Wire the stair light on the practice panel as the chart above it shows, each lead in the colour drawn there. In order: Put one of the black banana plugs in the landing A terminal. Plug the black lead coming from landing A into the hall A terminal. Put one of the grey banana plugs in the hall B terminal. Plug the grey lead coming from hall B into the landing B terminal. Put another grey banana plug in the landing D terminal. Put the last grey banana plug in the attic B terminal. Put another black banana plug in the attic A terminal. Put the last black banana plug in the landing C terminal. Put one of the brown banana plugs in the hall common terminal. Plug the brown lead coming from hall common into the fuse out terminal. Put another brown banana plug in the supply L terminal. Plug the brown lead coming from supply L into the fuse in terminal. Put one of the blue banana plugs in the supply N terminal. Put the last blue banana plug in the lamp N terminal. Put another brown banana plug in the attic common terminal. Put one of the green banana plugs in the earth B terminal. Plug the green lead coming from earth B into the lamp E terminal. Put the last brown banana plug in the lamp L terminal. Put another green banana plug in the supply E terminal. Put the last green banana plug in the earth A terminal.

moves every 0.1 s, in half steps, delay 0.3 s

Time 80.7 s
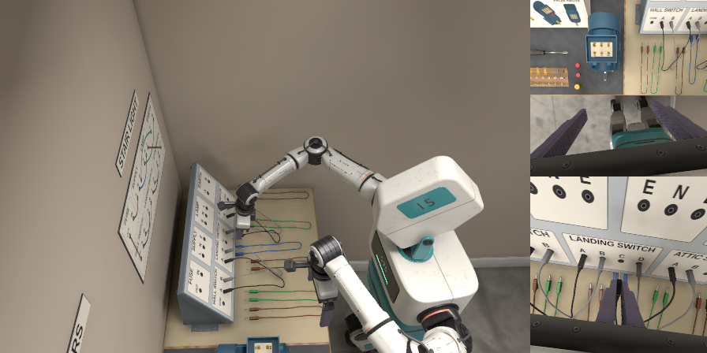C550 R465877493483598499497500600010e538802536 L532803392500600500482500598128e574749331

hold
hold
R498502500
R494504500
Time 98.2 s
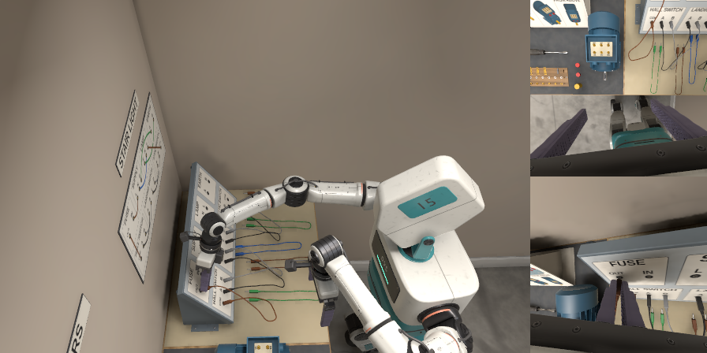C550 R442853427482593468517535592010e518799488 L533802392500600500482500598128e574750331

hold
hold
hold
hold
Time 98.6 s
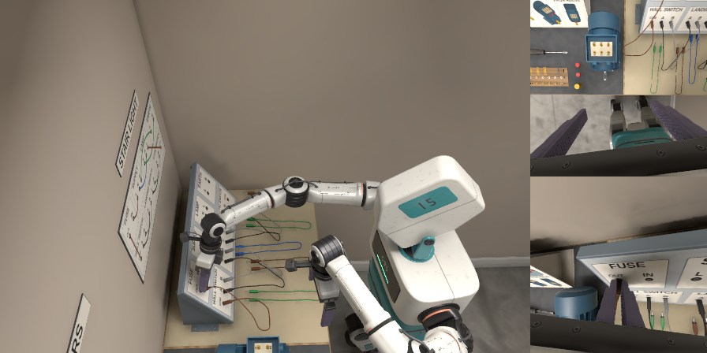C550 R441854427480593468516536592010e518799487 L533802392500600500482500598128e574750331

hold
hold
R492504500500502502500
R500498500500502500500
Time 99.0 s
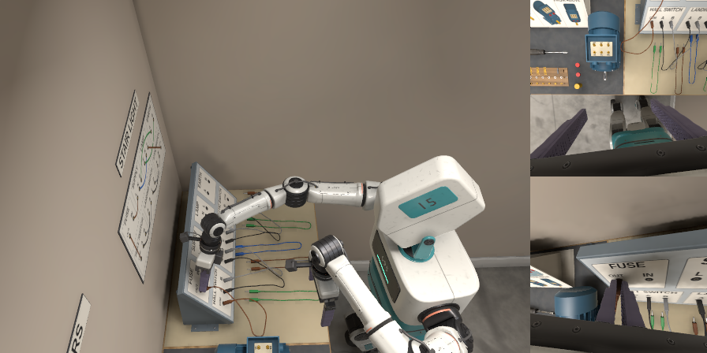C550 R441854427480593468516536592010e518799487 L533802392500600500482500598128e574750331

R502498500500500500500
R502498500500500500514
hold
hold
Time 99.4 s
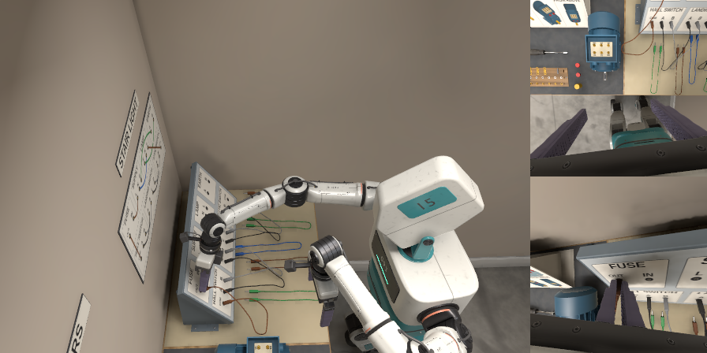C550 R441854427481593468517535592010e518799488 L532803392500600500482500598128e574750331

hold
hold
hold
R500498502
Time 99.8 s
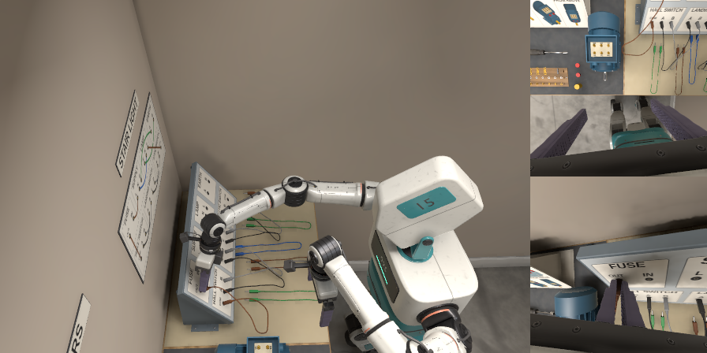C550 R441854427480593468517535592010e518799488 L532803392500600500482500598128e574750331

R510486504
R522472509
R543458519e510478560
R563450530500498498476e516470578
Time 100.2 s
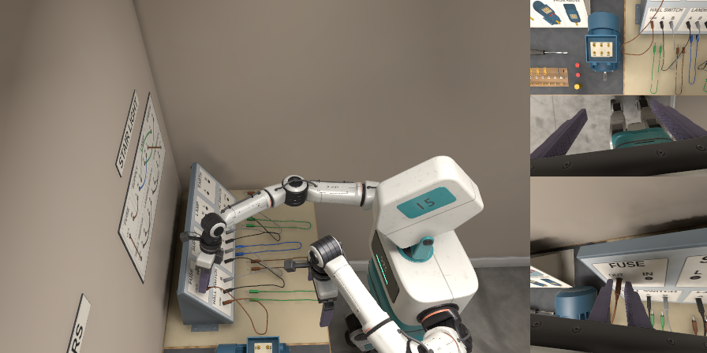C550 R442853427481593468517535592024e518799489 L532803392500600500482500598128e574750331

R583460542504496500500
R599480547512492504500
R607498545522486509500
R609510541530482515500
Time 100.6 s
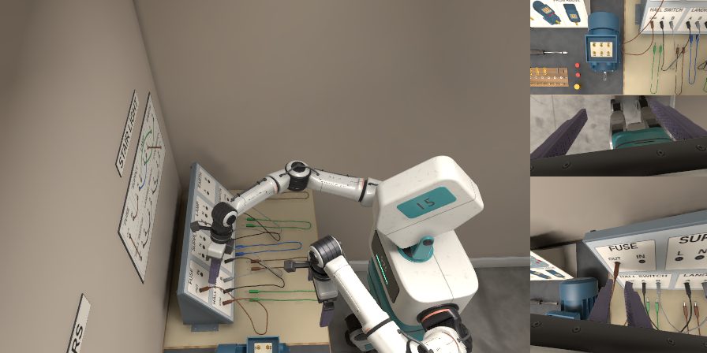C550 R452844432480593468516535592024e520794501 L532803392500600500482500598128e574750331

R607518543534480517500e527480547
R601528547532480517500e527482543
R586546558527484519500
R566562566519488521500
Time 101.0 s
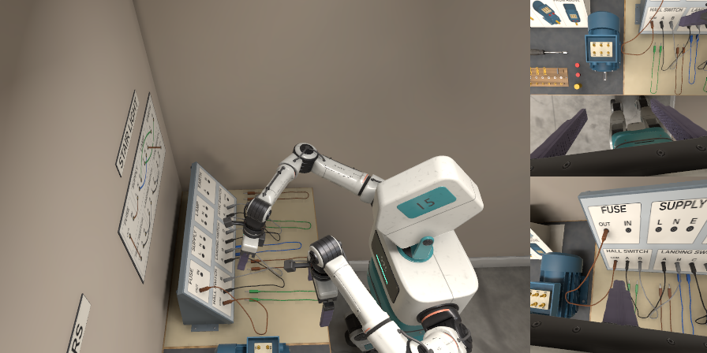C550 R476844442473595482503519598000e527791519 L532803392500600500482500598128e574750331

R542576573511494522500
R524582575503498522500
R518584576499500520500
R516582574499500520500
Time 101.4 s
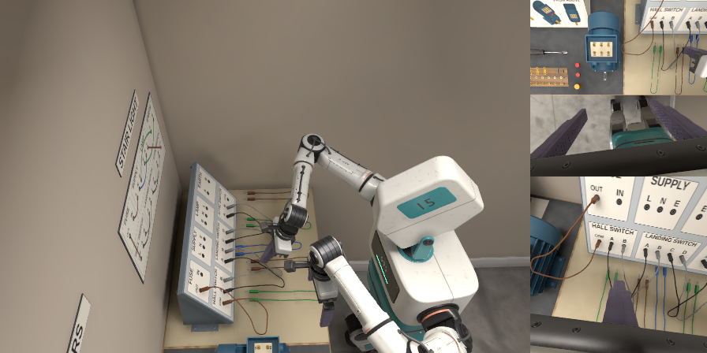C550 R492854455458591495491501600000e534792530 L532803392500600500482500598128e574750331

R514578568499500520500
R514568560499500518500
R511550546498500514500
R507530528500500510500
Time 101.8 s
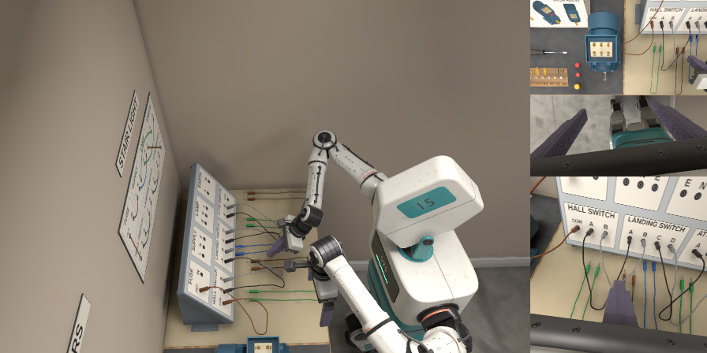C550 R496873471444583495491500600000e548803546 L532803392500600500482500598128e574750331

R502514512
hold
R498500502
hold
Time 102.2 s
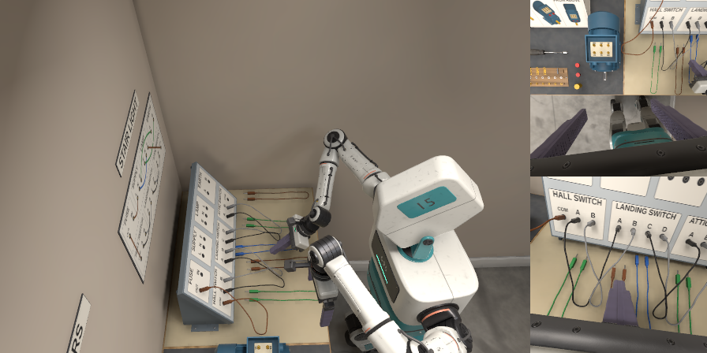C550 R499883480437577494491500600000e560808553 L532802392500600500482500598128e574750331

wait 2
R490512494
R480526489500498500500
R466544489e465510479
R456556491500500500520e459512475
